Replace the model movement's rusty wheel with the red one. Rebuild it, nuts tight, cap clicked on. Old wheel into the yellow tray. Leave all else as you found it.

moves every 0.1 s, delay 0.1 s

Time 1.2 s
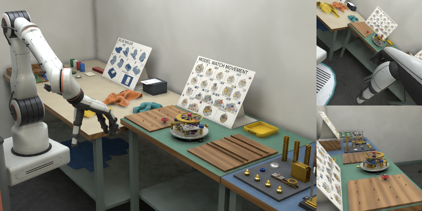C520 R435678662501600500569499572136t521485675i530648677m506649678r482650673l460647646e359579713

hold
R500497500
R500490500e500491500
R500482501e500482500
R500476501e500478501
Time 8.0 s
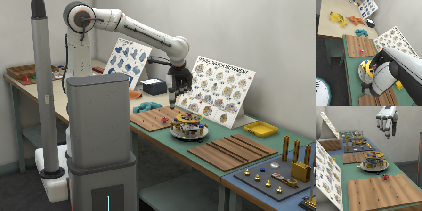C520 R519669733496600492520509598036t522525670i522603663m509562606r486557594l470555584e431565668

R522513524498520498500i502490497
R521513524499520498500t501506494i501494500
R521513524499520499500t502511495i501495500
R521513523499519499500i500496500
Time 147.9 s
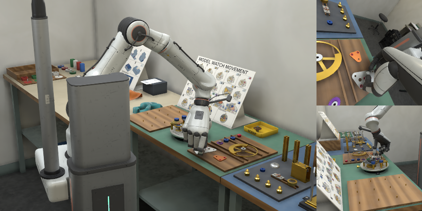C520 R547713702504599514471514405009t525545654i525589657m509562605r486557594l470555584e475582690

hold
Rt500503500i500495500
Rt500502500i500496500
Rt500502500i500496500
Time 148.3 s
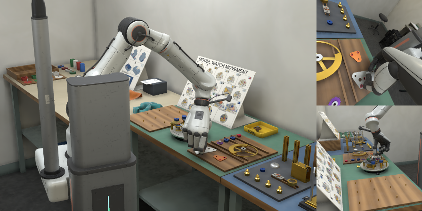C520 R547713702504599514471514405001t525550654i526582657m509562605r486557594l470555584e475582690

Rt499503500i500495500
Rt499504500i500495500
Rt500504500i500501500
Rt501502498i501497498m500500499r500500499l500501499
Rt501505496i501494496m500500496r500500496l501501497
Rt501507495i501491495l501501496
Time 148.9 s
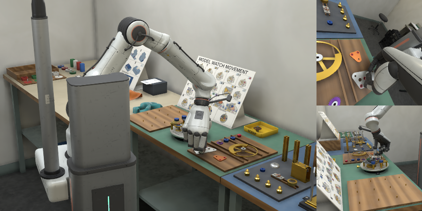C520 R547713702504599514471514405000t524552655i526580657m509562605r486557594l470556584e475582690

Ri501492496m500500495r500500496l501501496
R499498500t501510496m500500495r500500496l501501496
R499497500r500500496
R499496500m500500496r500501496l500501497
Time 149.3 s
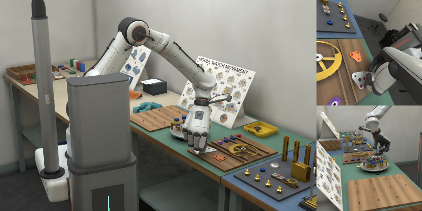C520 R547713702504599514471514405000t524551655i526579656m509562598r486557588l470557579e475582690

R499495500m500500496r500501496l500501497
R499488500
R499480500i502491496m500500496r500501496l500501497
R498470504500501499500m500500496r500501496l500501497
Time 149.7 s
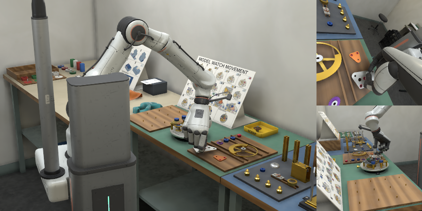C520 R547709702504599514471514405000t524552655i526579656m509562594r486558584l470558575e473580689

R495463512
R490465527500503500500m500501497r500502498
R486472541499505501500
R483479551499505501500
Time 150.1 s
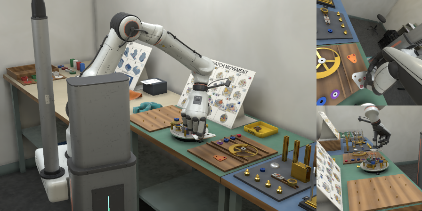C520 R544695711505599514468515407000t524551655i527579657m509563589r486559580l469559573e467578690

R482486553500505500500m500501500r499502499
R483492550501505500500
R485498544501505501500
R490507528
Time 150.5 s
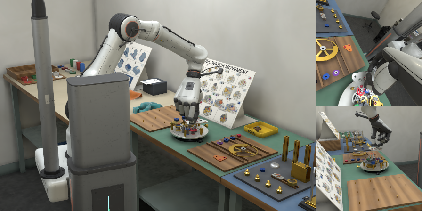C520 R537689732506599512460514409000t524551655i527579657m509564589r486561580l469559572e468581699

R495513512501501500500
R498510502
hold
hold
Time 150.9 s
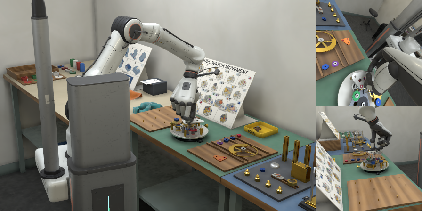C520 R536694738506599512459514410000t524551655i527579657m509564589r486561579l469559572e469583701

R500499500
hold
R499499500501501500500
hold
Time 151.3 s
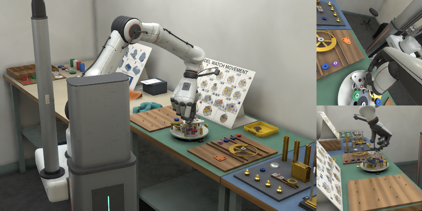C520 R536693738506599513459514410000t524551655i527579657m509564589r486561579l469559572e469583701

R499499500500501500500
R499500500
R499500500500502501500
hold
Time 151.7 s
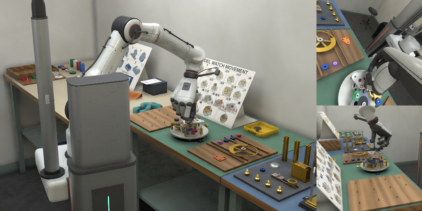C520 R536694738506599513457514411000t524551655i527579657m509564589r486561579l469559572e469583701

Rt502510495i501492496
R498500499
hold
hold
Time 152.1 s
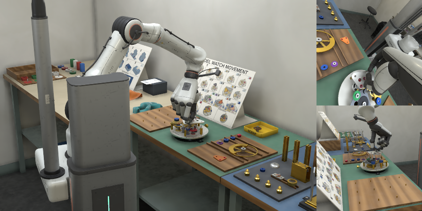C520 R535694738506599513456514411000t525551655i526579657m509564589r486561579l469559572e469583701

R499499500499499499500
hold
R498501499
R499501499500499500500
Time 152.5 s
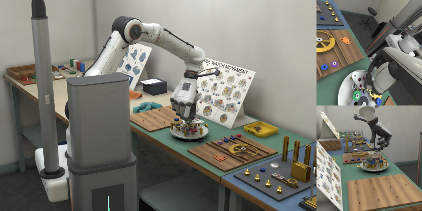C520 R535694738506599512457513411000t525551655i526579657m509564589r486561579l469559572e469583701

hold
hold
R499500499
hold
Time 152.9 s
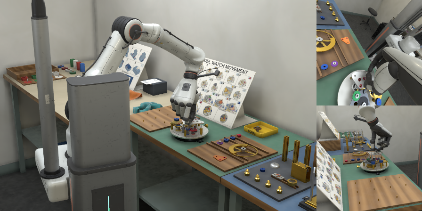C520 R535694738506599512457513410000t525551655i526579657m509564589r486561579l469559572e469583701

hold
R499499500500499500500
hold
R500498499500498499500
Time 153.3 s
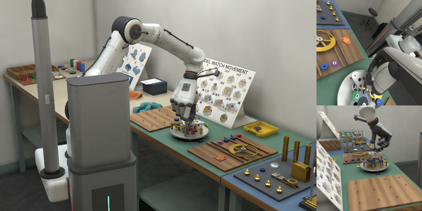C520 R535694738506599512458513410000t525551655i526579657m509564589r486561579l469559572e469583701

R500498499500498499500
R499499499500498500500
hold
R499499500500499500500
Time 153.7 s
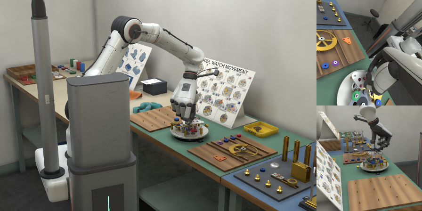C520 R535694738506599512461513409000t525551655i526579657m509564589r486561579l469559572e469583701

R499499500
hold
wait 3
R499500499
R499501499
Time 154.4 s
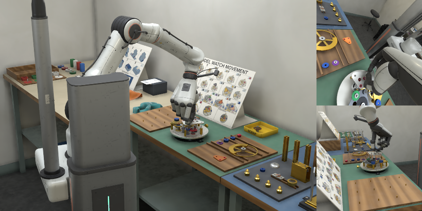C520 R535694738506599512461513409000t525551655i526579657m509564589r486561579l469559572e468583701

R499502499
R499501500
R499501500
R499502500
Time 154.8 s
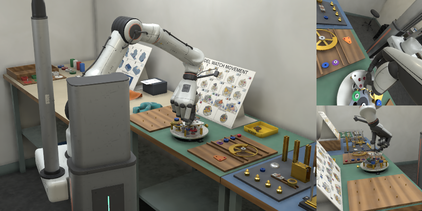C520 R535695738506599512461513409000t525551655i526579657m509564589r486561579l469559572e469583701

R499502499
hold
hold
hold
R499503500
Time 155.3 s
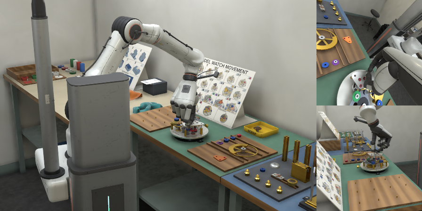C520 R535696738506599512461513409000t525551655i526579657m509564589r486561579l469559572e469583702

R499507500
R499510499
R499510499
R499506500
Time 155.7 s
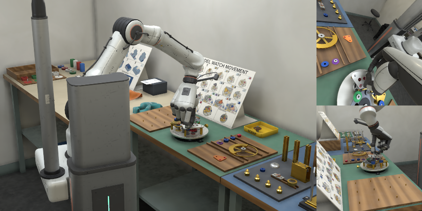C520 R535700738506599512461513409000t525551655i526579657m509564589r486561579l469559572e470585703

hold
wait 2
Rt501505497i501496498
Rt500499500i500499500
Ri500501500
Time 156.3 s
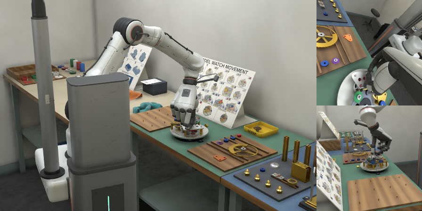C520 R535701738506599512461513409000t525551655i526579657m509564589r486561579l469559572e470585703

Rt500498500i500502500
Rt500497500i500503500
Rt500497500i499504500
R499499499t500492500i499509500m500498507r500497504l501497504
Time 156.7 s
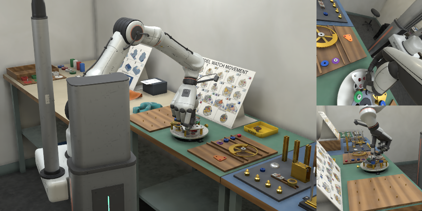C520 R535701738506599512461513409003t525548655i526582657m509564589r486561579l469559572e470585703

Rt500492500i499511500m500499508r500498504l501497508
Ri499508500m500499508r500497509l500498505
Rm500500509r500499506l500499503
Rm500499508r500499503l501500502
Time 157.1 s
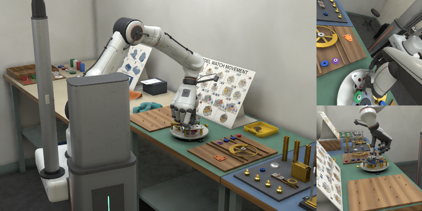C520 R535701738506599512461513409016t525540655i525592657m509562599r486558588l469556579e470585703

Rr500500503
Rm500500503r500500503l501500502
Rt500501500l500500502
Rr500500503l500500502
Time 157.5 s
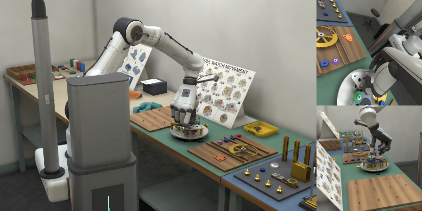C520 R535701738506599512461513409015t525541655i524592657m509562605r486558591l469556582e470585703

Rl500500503
R499495500r500499502
R499486500l501500502
R502475499499499500500
R506466499499496500500
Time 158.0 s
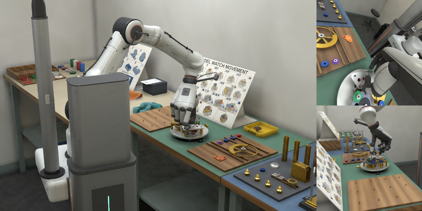C520 R536697738506599512462513409015t525541655i524593657m509562605r486557594l470556584e469583701

R520474499498489500500
R539494499497479501500
R551514499496473502500
R555520499495471500500
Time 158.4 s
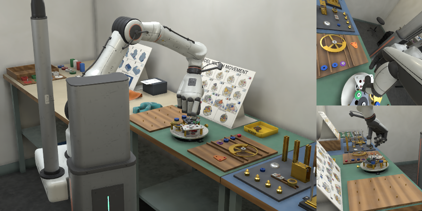C520 R547690737502599510483510402015t525541655i524593657m509562605r486557594l470556585e474587704

R556521499495470499500
R554520499496470498500
R552520499497472497500
R546519500498475497500
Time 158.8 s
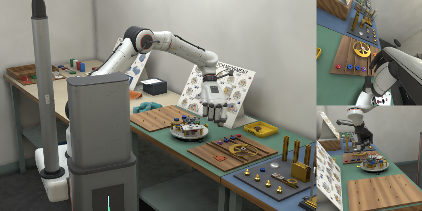C520 R571699736497600503527503404015t525541655i524593657m509562605r486557594l470556585e483597707

R535519499498480497500
R518519499499489497500
R505514500
R500506500
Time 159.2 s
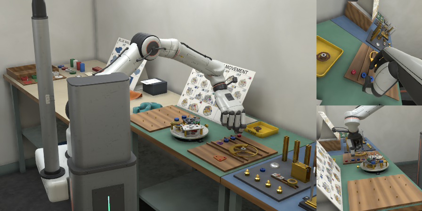C520 R584707736499600500549500413015t525541655i524593657m509562605r486557594l470556585e486601708

hold
R499500500
hold
hold
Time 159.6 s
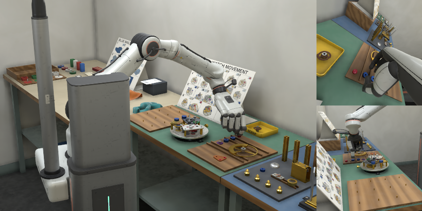C520 R584708736500600500548500413015t525541655i524593657m509562605r486557594l470556585e486601708

R500505500
R500511500
R499514500
R499511500
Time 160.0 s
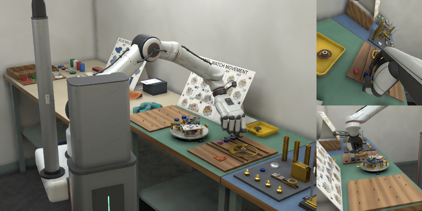C520 R584713736500600500548500413015t525541655i524593657m509562605r486557594l470556585e487603709

R499506500
hold
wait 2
Rt500505500i501495500
hold
